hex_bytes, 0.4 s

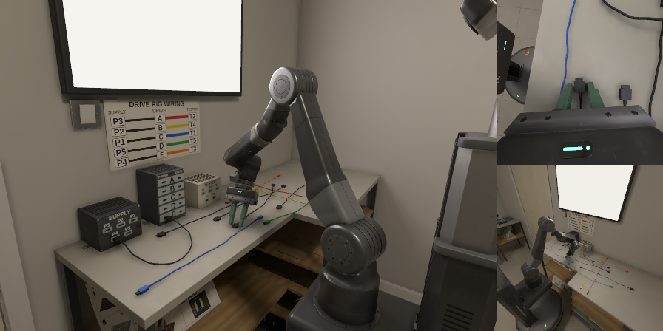R -36 444 912, -20 87 -46, -92 0 40, 29. Base. Camera 459, 0 25 97, 100 -2 0

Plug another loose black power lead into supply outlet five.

800800800800800800FFF800800800
